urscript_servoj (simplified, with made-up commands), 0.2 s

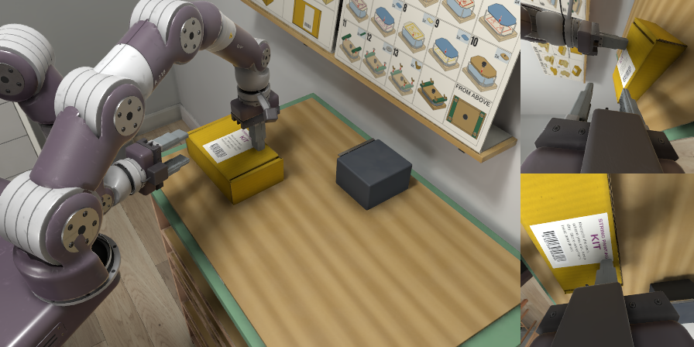R joints 0 55 8 68 0 48 -63, 575 -189 93, 0 0 -100, 89 -45 0, 0. L joints -59 36 44 100 52 -80 -90, 428 -91 152, 98 -13 -17, -17 2 -99, 50. Torso joints 758. Base. Camera -189 -683 814, 63 41 -67, 50 -87 -6
right: servoj([-0.0031, 0.9625, 0.1474, 1.1895, -0.0059, 0.8406, -1.0934])
right: rq_move(255)
left: servoj([-1.0349, 0.6359, 0.7648, 1.7443, 0.8993, -1.4019, -1.5672])
left: rq_move(118)
set_torso([0.758])
set_base([0.000, 0.000, 0.0000])

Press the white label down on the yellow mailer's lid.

right: servoj([-0.0019, 0.9823, 0.1496, 1.1766, -0.0063, 0.8323, -1.0942])
set_base([0.000, 0.000, 0.0001])
